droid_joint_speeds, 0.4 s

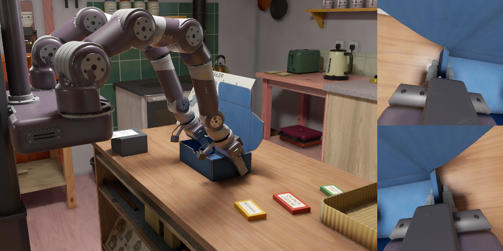R joints -11 61 25 78 21 -15 -10, 569 -113 23, 51 0 -86, -2 -100 -1, 17. L joints -9 56 38 66 16 -11 -9, 579 115 23, 52 -3 -86, -4 -100 1, 17. Torso joints 844. Base. Camera -184 -1110 516, 47 84 -26, 87 -49 -1

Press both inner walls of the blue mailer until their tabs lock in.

[-0.03, -0.18, 0.02, 0.16, 0.06, -0.03, -0.03, 0.42, -0.02, -0.19, 0.03, 0.16, 0.05, -0.01, -0.03, 0.44, 0.001, 0.000, 0.000, 0.000]
